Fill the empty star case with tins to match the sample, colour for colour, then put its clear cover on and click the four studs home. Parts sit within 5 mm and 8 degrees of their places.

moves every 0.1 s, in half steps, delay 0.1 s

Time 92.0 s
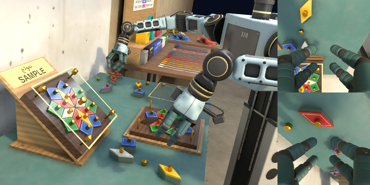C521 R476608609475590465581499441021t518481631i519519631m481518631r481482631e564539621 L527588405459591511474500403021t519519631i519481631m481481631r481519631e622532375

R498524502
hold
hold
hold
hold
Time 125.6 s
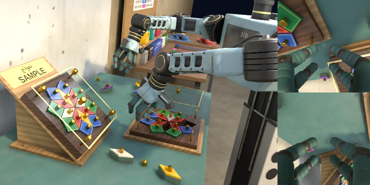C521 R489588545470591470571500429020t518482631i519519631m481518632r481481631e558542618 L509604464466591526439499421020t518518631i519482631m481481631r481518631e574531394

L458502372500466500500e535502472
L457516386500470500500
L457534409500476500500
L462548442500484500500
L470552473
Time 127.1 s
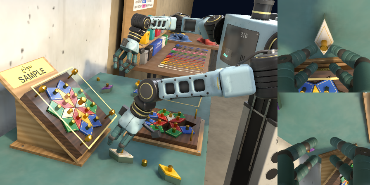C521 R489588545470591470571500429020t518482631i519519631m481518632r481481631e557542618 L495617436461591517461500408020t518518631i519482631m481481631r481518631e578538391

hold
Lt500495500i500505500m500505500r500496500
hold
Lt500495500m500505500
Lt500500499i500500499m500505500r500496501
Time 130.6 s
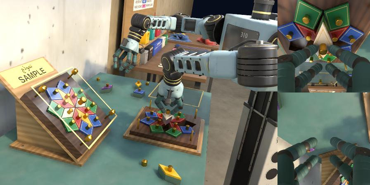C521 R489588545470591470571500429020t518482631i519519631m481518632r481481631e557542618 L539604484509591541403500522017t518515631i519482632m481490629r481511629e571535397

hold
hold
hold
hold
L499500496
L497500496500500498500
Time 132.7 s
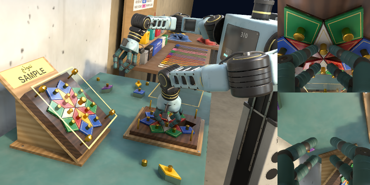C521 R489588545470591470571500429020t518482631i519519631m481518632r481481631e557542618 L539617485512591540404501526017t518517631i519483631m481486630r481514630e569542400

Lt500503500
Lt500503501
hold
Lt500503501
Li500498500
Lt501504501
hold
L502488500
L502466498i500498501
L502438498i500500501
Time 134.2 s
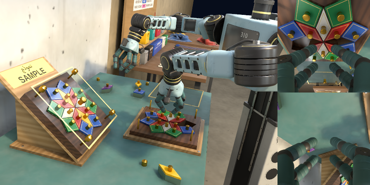C521 R489588545470591470571500429020t518482631i519519631m481518632r481481631e557542618 L539601485511591540403500526022t519519632i519481631m481482631r481518631e570534398

hold
L502496500
hold
hold
B499500499
B491504489
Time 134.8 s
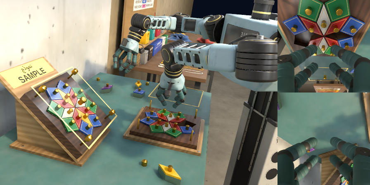C521 R489588545470591470571500429020t518482631i519519631m481518632r481481631e557542618 L539597485512591540404501526022t518519632i519481631m481482631r481518631e570532398

B477510472
B464517455
B457520447
L512496498 B459519449
B468514461
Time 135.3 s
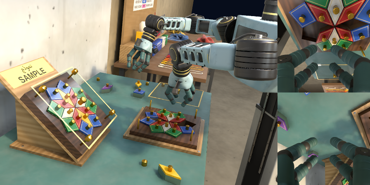C521 R508588557467591474562500422020t518482631i519519631m481518632r481481631e584541622 L551597492516591539407501537022t518519632i519481631m481482631r481518631e573532401

B484507480
hold
hold
hold
hold
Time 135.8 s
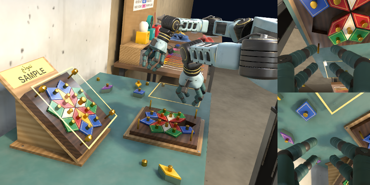C521 R520588564465591476557500418020t518482631i519519631m481518632r481481631e601542623 L559597495519591538410501543022t518519632i519481631m481482631r481518631e574533404

hold
hold
hold
hold
hold
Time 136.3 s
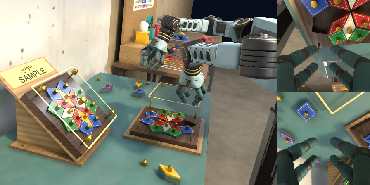C521 R521588564465591476557500418020t518482631i519519631m481518632r481481631e601542623 L560597495519591538410501543022t518519632i519481631m481482631r481518631e574533404

hold
hold
hold
R493516506500502500500 L496498489500490500500
R482536514500504500500 L487496476500480500500
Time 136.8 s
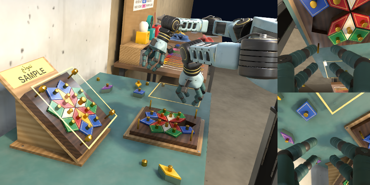C521 R521588564465591476557500418020t518482631i519519631m481518632r481481631e601542623 L559597495519591538410501543022t518519632i519481631m481482631r481518631e574533404

R472562524500506500500 L478492462500468500500
R463580530500508500500 L472490453500460500500
R460592535500510500500 L469490447500454500500
R458592535502510502500 L467490446500452500500
R469582529502508502500 L467490446500450500500
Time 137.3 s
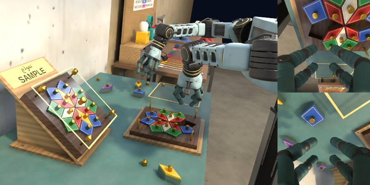C521 R514600569465591477553499415020t518482631i519519631m481518632r481481631e599545622 L554595488510591541403501523022t518519632i519481631m481482631r481518631e579531397

R481566518502506502500 L464490444500450500500
R491540508 L466490444500452500500
R498520502 L466490444500452500500
L466490444500452502500
L466490444498452502500
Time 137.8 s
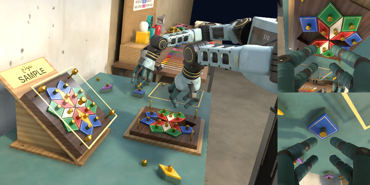C521 R510613573464591479550500413020t518482631i519519631m481518632r481481631e597550620 L547594477496591542401501487022t518519632i519481631m481482631r481518631e587530389

L466490444498452500500
L466490444500450500500e527490482
L466490442500450500500
L466490442500450500500
L468488441498452500500
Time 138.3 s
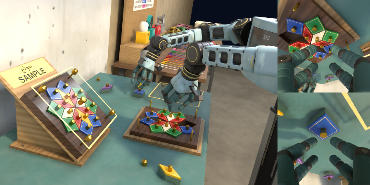C521 R510613573463591479550500413020t518482631i519519631m481518632r481481631e597550620 L539592465481591538411501454022t518519632i519481631m481482631r481518631e594529384

L468488441498452500500
R502498500 L468490441498452500500
L468490441500450502500
L468490441500450502500
L470490443500452502500
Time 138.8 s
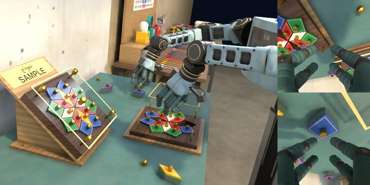C521 R510613573463591479550500413020t518482631i519519631m481518632r481481631e597550620 L531590453469591529433501426022t518519632i519481631m481482631r481518631e599528381

L474490450498460500500
L480492461498468500500
L487496476498480500500
L496498489
L499498496500496500500
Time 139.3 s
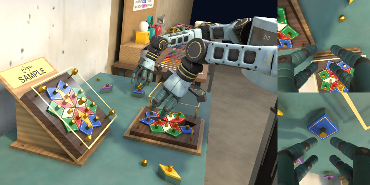C521 R510613573463591479550500413020t518482631i519519631m481518632r481481631e597550620 L526588443462591519456500410022t518519632i519481631m481482631r481518631e601528380

L502498500
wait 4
L502500502
hold
hold
hold
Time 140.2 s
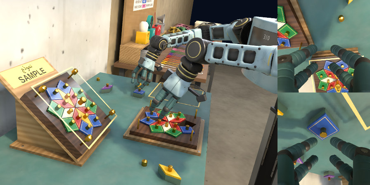C521 R510613573463591479550500413020t518482631i519519631m481518632r481481631e597550620 L525588443462591518457500410022t518519632i519481631m481482631r481518631e601528380

R502508500
R502518500
R502526500
R502526502
R502518502
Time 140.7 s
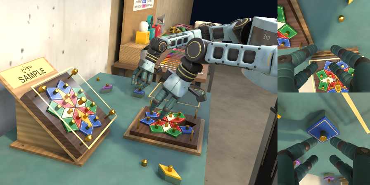C521 R510616573463591479550500413020t518482631i519519631m481518632r481481631e596551620 L525588443462591518457500410022t518519632i519481631m481482631r481518631e601528380

hold
R504502499
Rt500505500i500494500m500494500r500506500
hold
Rt500505500i500494500m500494500
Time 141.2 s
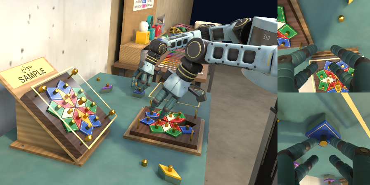C521 R510618573463591479550500413016t518484631i519517631m481516632r481483631e596551619 L525588443462591518457500410022t518519632i519481631m481482631r481518631e601528380

Rt500502500i500497499m500497499r500503499
Rt500503499i500494498m500494498r500505498
hold
R502494500t500504498i500494498m500495498r500505498
R502472500r500503499
R504446497t500504499
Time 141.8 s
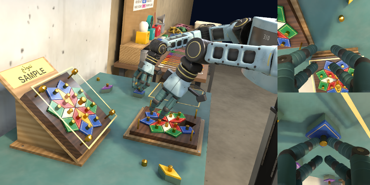C521 R510618573463591479550500413010t518487631i519513631m481508630r481491630e596551619 L525588443462591518457500410022t518519632i519481631m481482631r481518631e601528380

R513424481500492500500
R525418460500482500500
R542436434500470500500
R554458414500462500500
R563478399500456500500
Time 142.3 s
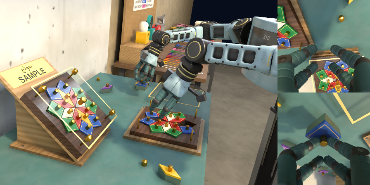C521 R513605568465591477556501417009t518487631i519513631m481507629r481492629e597548621 L525588443462591518457500410022t518519632i519481631m481482631r481518631e601528380

R566486393498452498500
R568490394498452498500
R568490394498452498500
R568492394500452500500e468516482
R568492394500452500500
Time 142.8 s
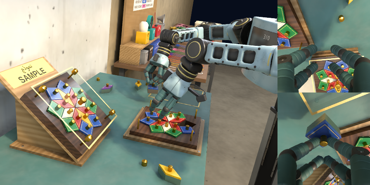C521 R525602549473591467578500437009t518487631i519513631m481507629r481492629e595550619 L525588443462591518457500410022t518519632i519481631m481482631r481518631e601528380

R569494396500452500500
R569496396500452498500
R569498398500452498500
R569498398498452498500
R569498398498452500500
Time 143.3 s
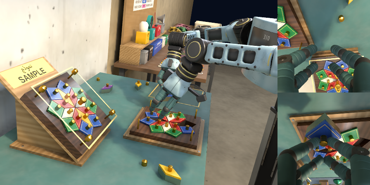C521 R540601525487591460595500470009t518487631i519513631m481507629r481492629e586555613 L525588443462591518457500410022t518519632i519481631m481482631r481518631e601528380

R569498398498452500500
R569498398500454500500
R568500401500454500500
R564508403500456500500
R560520412498458500500
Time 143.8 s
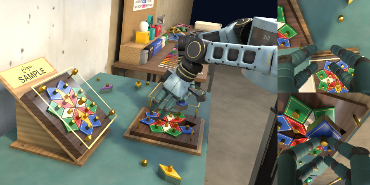C521 R555601503501591458600500503009t518487631i519513631m481507629r481492629e574562599 L525588443462591518457500410022t518519632i519481631m481482631r481518631e601528380

R543536438498470500500
R526544468
R512536489
hold
R502506502500500500500
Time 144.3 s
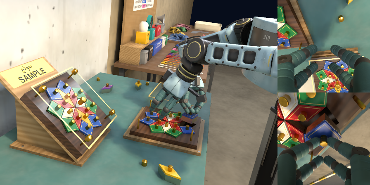C521 R563608491509591459597500523009t518487631i519513631m481507629r481492629e570567589 L525588443462591518457500410022t518519632i519481631m481482631r481518631e601528380

hold
hold
hold
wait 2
R501500504
hold
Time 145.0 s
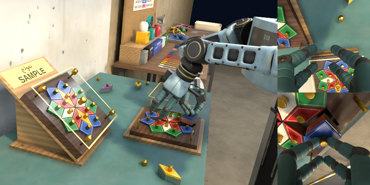C521 R563609491510591459597500523009t518487631i519513631m481507629r481492629e570568589 L525588443462591518457500410022t518519632i519481631m481482631r481518631e601528380

hold
hold
R501500504500504500500
R499500506498506498500e502494508
R499500504498506498500
hold
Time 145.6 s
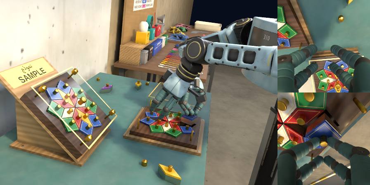C521 R562609492509590458598500521009t518487631i519513631m481507629r481492629e571567589 L525588443462591518457500410022t518519632i519481631m481482631r481518631e601528380

R502504502
R502510502
R502520502
R502528502
R503528504
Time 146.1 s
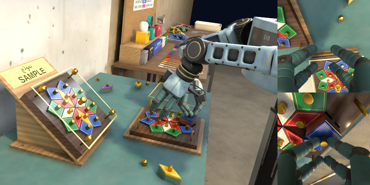C521 R562611492509590458598500520009t518487631i519513631m481507629r481492629e571567590 L525588443462591518457500410022t518519632i519481631m481482631r481518631e601529380

R505526503
R503520504
R502514502t500502499i500496499
R502508502t500501500i500499500
Rt500499500i500501500m500501500r500499500
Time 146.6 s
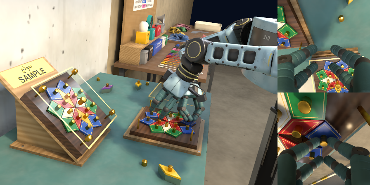C521 R563616492509590458598500520009t518487631i519513631m481507629r481492629e572569590 L525588443462591518457500410022t518519632i519481631m481482631r481518631e601529380

Rt500497500i500503500m500504500r500496500
Rt500495499i500505499m500506500r500494500
Rt500494500i500506500m500508501r500493501
Rt500497500i500503499m500507501r500493501
Ri500501500m500506501r500495501
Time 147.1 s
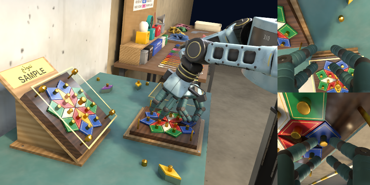C521 R563616492509590458598500520018t518483631i519517631m481512629r481487629e572569591 L525588443462591518457500410022t518519632i519481631m481482631r481518631e601529380

Rm500504501r500496501
hold
hold
R502470502
R499444506500502500500
R488428529500512500500
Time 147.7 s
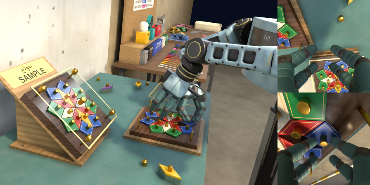C521 R563616492509590458598500520021t518481631i519518631m481518631r481482631e572569591 L525588443462591518457500410022t518519632i519481631m481482631r481518631e601529380

R473434558500522500500
R457454590500534500500
R447476611500542500500
R443492622500546500500
R441500624502548500500
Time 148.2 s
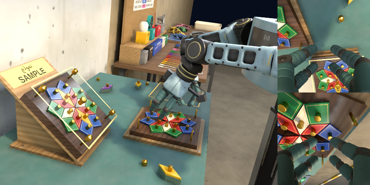C521 R557604502503590457600500507020t518481631i519518631m481518631r481482631e576562601 L525588443462591518457500410022t518519632i519481631m481482631r481518631e601529380

R441500624502548500500
R439500624502548500500
R439500624502548500500
R440500626502548500500
R442500626502548502500
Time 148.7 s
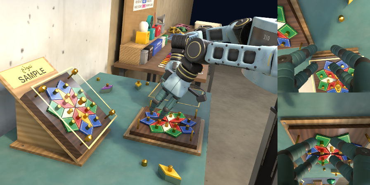C521 R544604527489590458596499473020t518481631i519518631m481518631r481482631e592553617 L525588443462591518457500410022t518519632i519481631m481482631r481518631e601529380

R442498626502548502500
R442498626500548502500
R440498626500550500500
R440500626500550500500
R442500626502548500500
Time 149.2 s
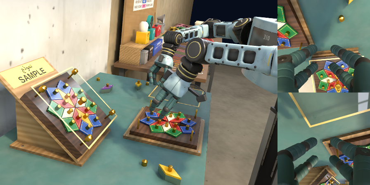C521 R531604554475590465581500442020t518481631i519518631m481518631r481482631e603544623 L525588443462591518457500410022t518519632i519481631m481482631r481518631e601529380

R442498626502548502500
R444498626502548502500
R444498626502548502500
R444502626502548500500
R448514617502546500500
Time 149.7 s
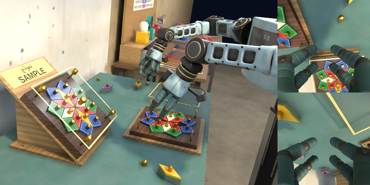C521 R517604583464590477554499416020t518481631i519518631m481518631r481482631e607541625 L525588443462591518457500410022t518519632i519481631m481482631r481518631e601529380

R455530601502540500500
R469546569502528502500
R484554540502516502500
R495542515
hold
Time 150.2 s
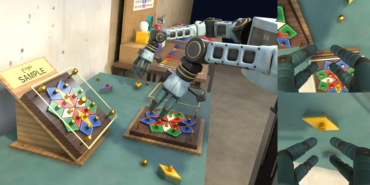C521 R508609602460591486532499405020t518481631i519518631m481518631r481482631e604544624 L525588443462591518457500410022t518519632i519481631m481482631r481518631e601529380

hold
hold
hold
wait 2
R501498496
hold
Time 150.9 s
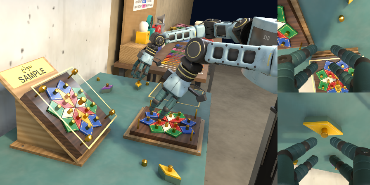C521 R508613603460591488530500405020t518481631i519518631m481518631r481482631e604545623 L525588443462591518457500410022t518519632i519481631m481482631r481518631e601529380

hold
hold
hold
R504508497
R504518497
R504526497
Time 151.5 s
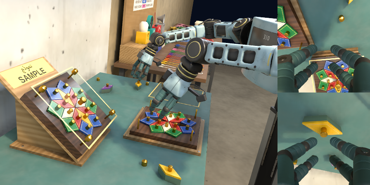C521 R508613603460591488530500405020t518481631i519518631m481518631r481482631e603545623 L525588443462591518457500410022t518519632i519481631m481482631r481518631e601529380

R504526499e491500498
R504518499e491498498
Re496498499
hold
Rt500505500i500495500m500496500r500504500
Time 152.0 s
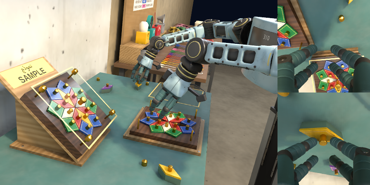C521 R508618603460591487530500405020t518481631i519518631m481518631r481482631e603545623 L525588443462591518457500410022t518519632i519481631m481482631r481518631e601528380

hold
Ri500495500
Rt500504500i500496500m500496500r500504500
Rt500501500i500499500m500500501r500500501
Rt500503499i500495498m500496499r500504499
R502494500
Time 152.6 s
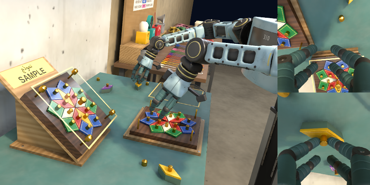C521 R508618603460591488530500405011t518487631i519514631m481513631r481486631e603545623 L525588443462591518457500410022t518519632i519481631m481482631r481518631e601529380

R502472500t500504499i500493498m500495498r500505498
R501444496i500494498r500503499
R505420474500492500500
R510414449500484500500
R517430415500470500500
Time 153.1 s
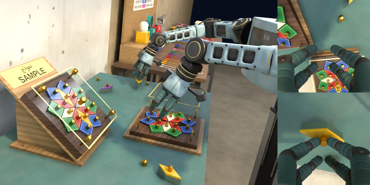C521 R508613602460591487530500405009t518487631i519513631m481509629r481490629e604543624 L525588443462591518457500410022t518519632i519481631m481482631r481518631e601529380

R522454387500462500500
R527472370500454500500
R528480364500452500500
R527480362498452500500
R529480361498452498500
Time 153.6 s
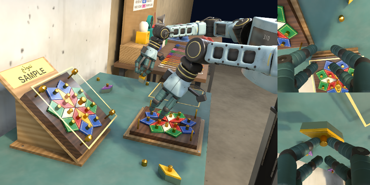C521 R512601580464591478554501416009t518487631i519513631m481509629r481491629e602543623 L525588443462591518457500410022t518519632i519481631m481482631r481518631e601529380

R530480363498452498500
R530482363500452500500
R530484363500452500500
R530486363500452500500
R530488363498452500500e430528449
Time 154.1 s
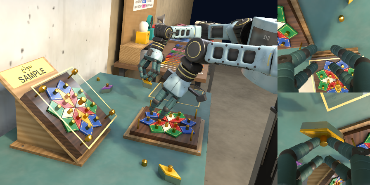C521 R518598554473591468577500436009t518487631i519513631m481509629r481491629e592549618 L525588443462591518457500410022t518519632i519481631m481482631r481518631e601528380

R530492365498452500500
R530494365498452500500
R530498365500452500500
R530498365500452500500
R530498365500452500500
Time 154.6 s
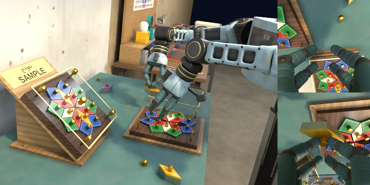C521 R524596523487591460595500469009t518487631i519513631m481509629r481491629e577555606 L525588443462591518457500410022t518519632i519481631m481482631r481518631e601528380

R530500367498452500500
R530504374498454500500
R525526401498464500500
R517548433498476500500
R510562467
